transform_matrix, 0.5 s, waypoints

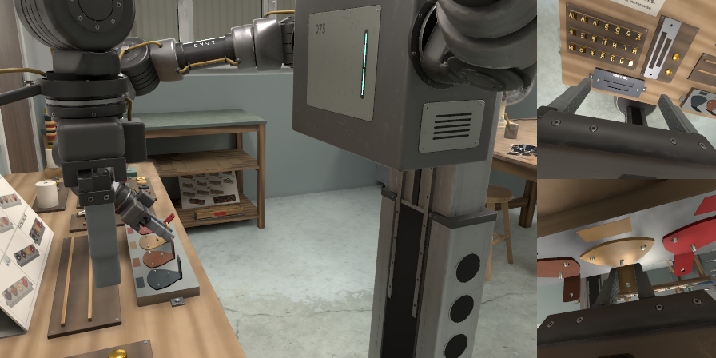R 388 -303 30, -71 3 -71, -4 -100 0, 26. L 535 249 273, 0 0 -100, 0 -100 0, 110. Base. Camera 539 656 450, -38 -88 -29, -92 39 1
right matrix: 0.707 -0.041 -0.706 0.388 -0.028 -0.999 0.030 -0.303 -0.707 -0.002 -0.707 0.030; gripper: 0.026
left matrix: 1.000 0.000 0.000 0.535 0.000 -1.000 0.000 0.249 0.000 0.000 -1.000 0.273; gripper: 0.110
base: 0.000 0.000 0.000

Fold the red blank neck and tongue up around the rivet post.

right matrix: 0.753 -0.041 -0.657 0.387 -0.032 -0.999 0.026 -0.303 -0.658 0.002 -0.753 0.040; gripper: 0.042
left matrix: 1.000 0.000 0.000 0.535 0.000 -1.000 0.000 0.249 0.000 0.000 -1.000 0.272
